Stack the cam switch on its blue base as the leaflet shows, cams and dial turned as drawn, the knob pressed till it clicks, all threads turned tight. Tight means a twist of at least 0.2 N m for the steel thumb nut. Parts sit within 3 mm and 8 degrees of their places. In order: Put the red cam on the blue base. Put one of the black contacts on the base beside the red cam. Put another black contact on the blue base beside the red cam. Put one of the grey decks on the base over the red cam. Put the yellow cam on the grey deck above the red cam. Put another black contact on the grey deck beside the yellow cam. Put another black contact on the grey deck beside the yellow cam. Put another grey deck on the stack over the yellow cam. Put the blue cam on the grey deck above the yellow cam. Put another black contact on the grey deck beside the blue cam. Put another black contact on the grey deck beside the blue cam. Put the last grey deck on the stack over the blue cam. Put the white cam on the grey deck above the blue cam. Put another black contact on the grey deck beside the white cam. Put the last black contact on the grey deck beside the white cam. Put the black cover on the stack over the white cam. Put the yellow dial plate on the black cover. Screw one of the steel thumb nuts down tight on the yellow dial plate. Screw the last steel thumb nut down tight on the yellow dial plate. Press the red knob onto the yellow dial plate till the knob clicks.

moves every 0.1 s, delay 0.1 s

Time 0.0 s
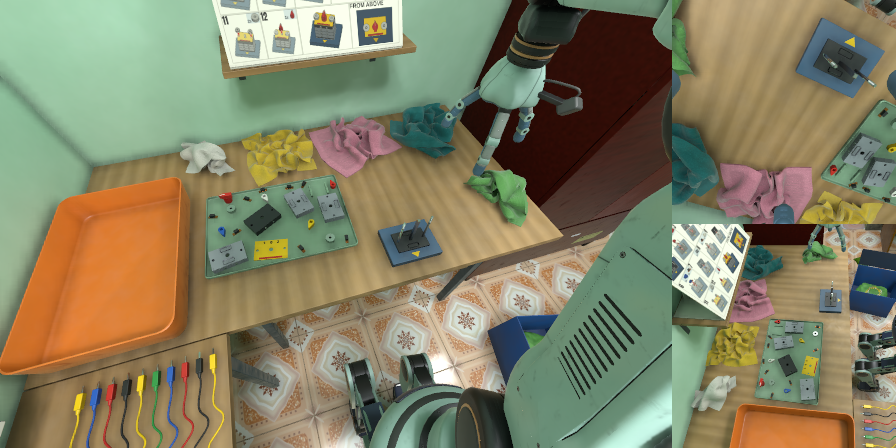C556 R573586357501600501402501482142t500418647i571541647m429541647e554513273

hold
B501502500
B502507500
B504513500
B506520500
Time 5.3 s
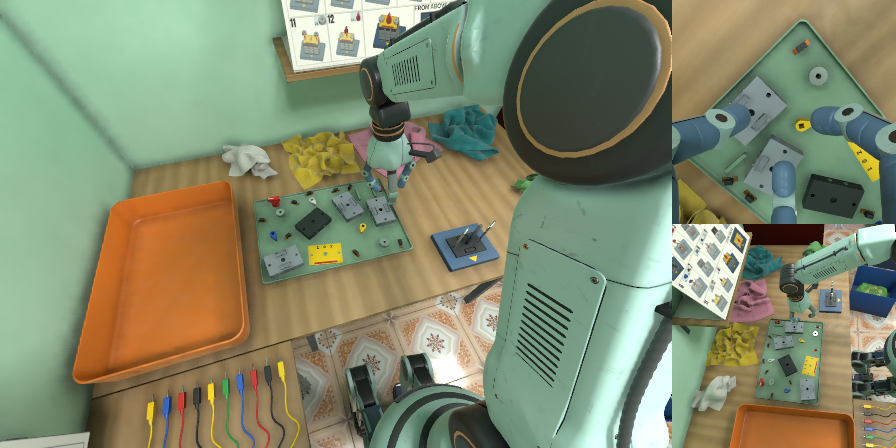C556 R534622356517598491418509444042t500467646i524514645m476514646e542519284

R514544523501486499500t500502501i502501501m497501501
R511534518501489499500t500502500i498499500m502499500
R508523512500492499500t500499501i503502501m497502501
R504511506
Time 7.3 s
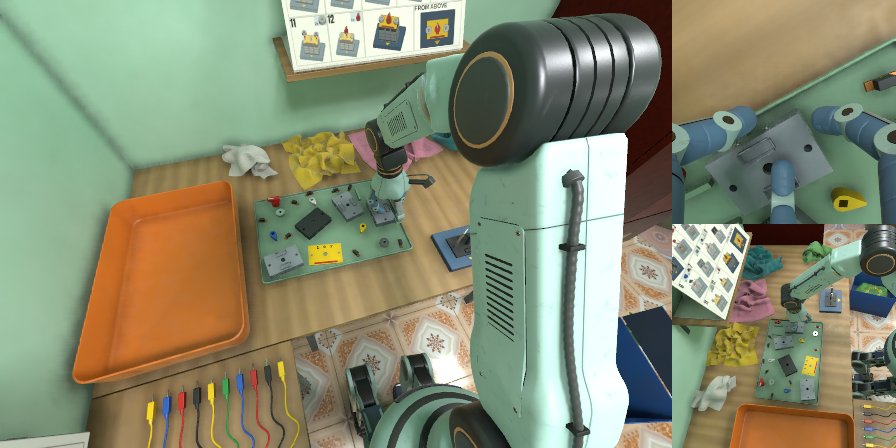C556 R540649361520598496431511428042t500470647i526515646m475513646e541532300

R498501490
R499501493m499502501
R500499497
R500492500m498503501
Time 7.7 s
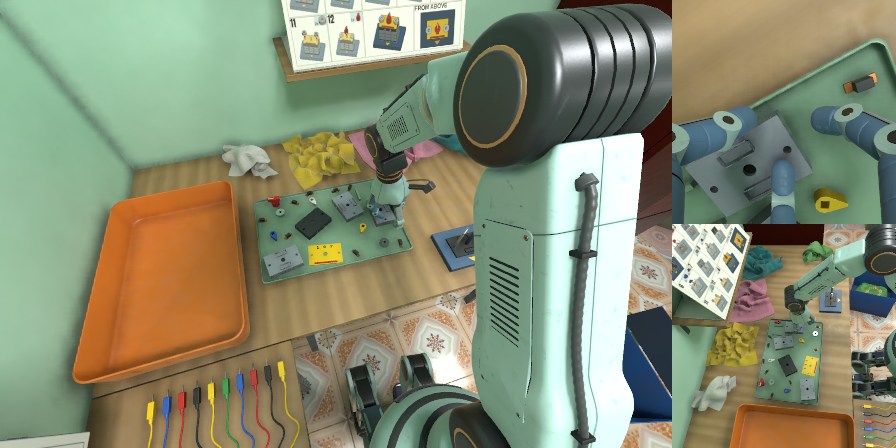C556 R540649358520598496431511428043t500470647i526515646m475514646e541530298

R500484501
R500480500m500500499
R500482500m501499500
R500489500m501499500
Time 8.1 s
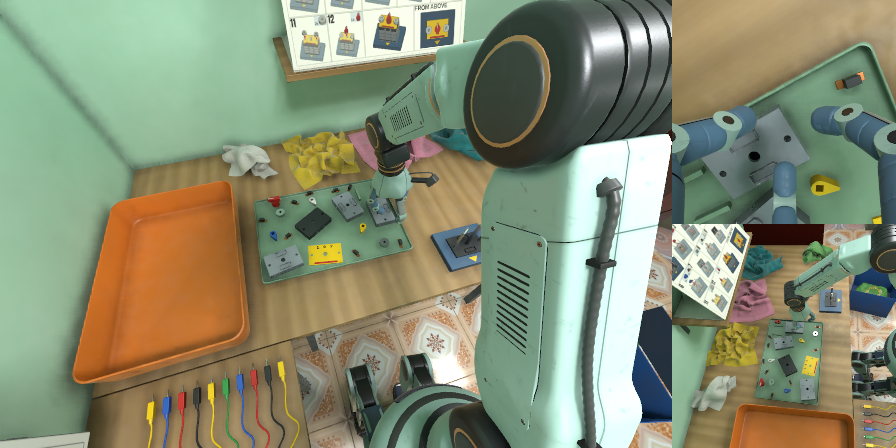C556 R540642358520598496431511428044t500470647i526515646m474516647e541527295

hold
hold
hold
R498500501501510501500
R496501502502521502500
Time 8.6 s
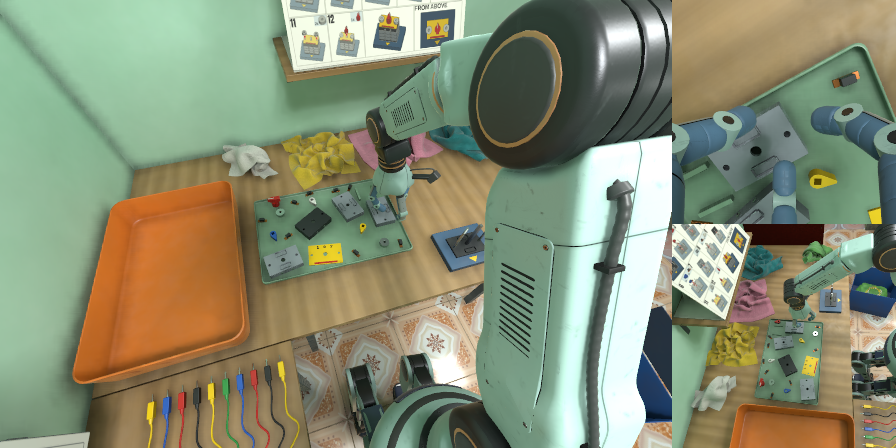C556 R540641358520598495431511428043t500470647i526515646m474515647e541526294

R495502503504532503500
R493502503504540504500
R492502503503544504500
R493503503502546503500
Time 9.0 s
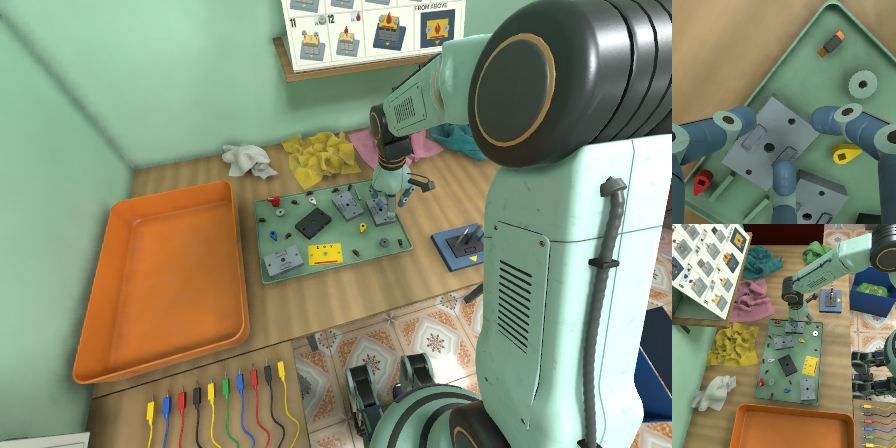C556 R537641359513599493406510467043t500470647i526515646m474515647e542527295

R493503503501547503500
R492502503499547503500
R492502503498546503500
R492503503497546502500
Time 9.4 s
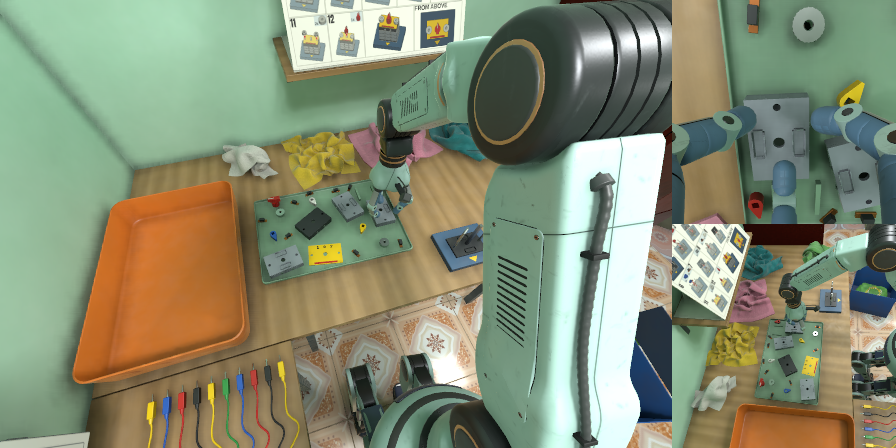C556 R533642360501599489407505536043t500470647i526515646m474515647e543529298

R492502504495545501500
R493502504494542501500
R495502502495534501500
R496501501497525501500
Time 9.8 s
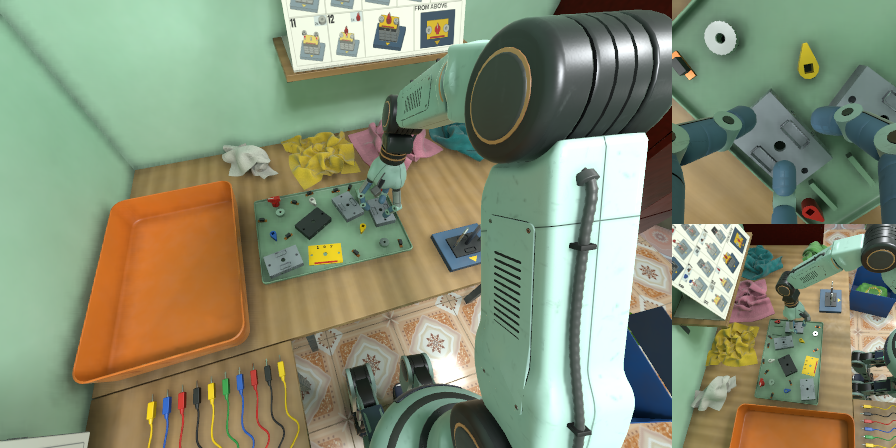C556 R530643361490598485450508586043t500470647i526515646m474515647e544531300

R498500501498513501500
hold
hold
hold
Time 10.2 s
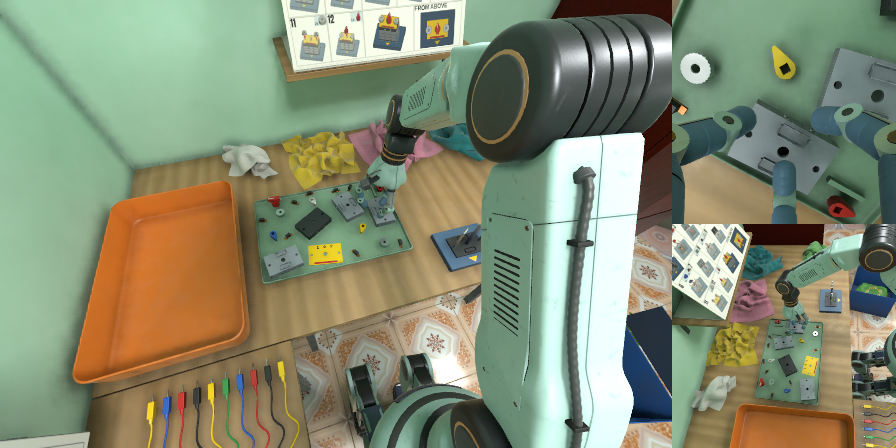C556 R529643362485598485471511595043t500470647i526515646m474515647e545532301

R500508499
R500515499
R500516500
R500511500
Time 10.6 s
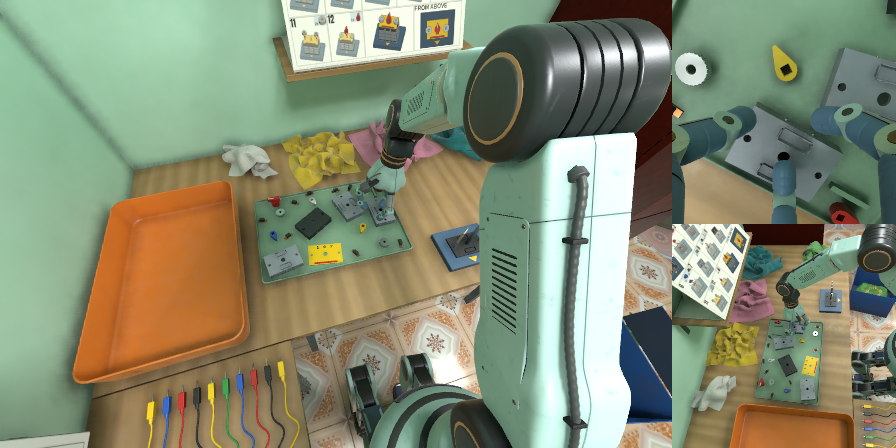C556 R529647362485598485471511595043t500470647i526515646m474515647e545533303

R500506500
R500502499
R499502495
R498502490m499500500
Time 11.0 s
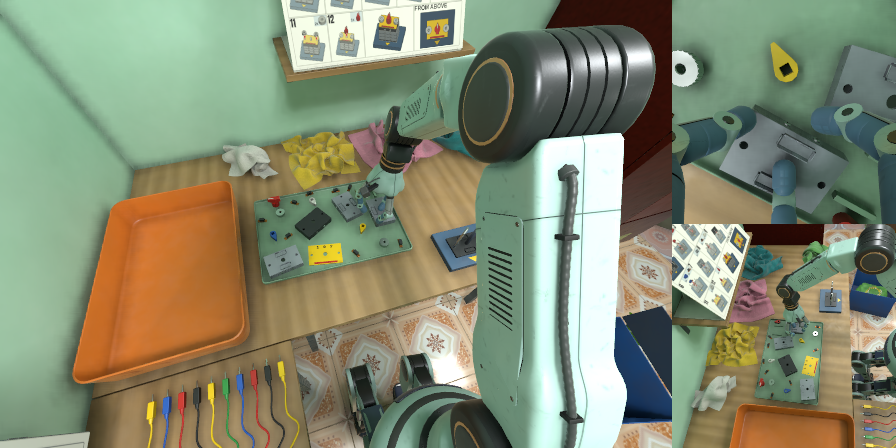C556 R529650362486598485471510595043t500470647i526515646m475515646e545534304

R498501487m498500500
R498501488m497500501
R499501489
R499501489
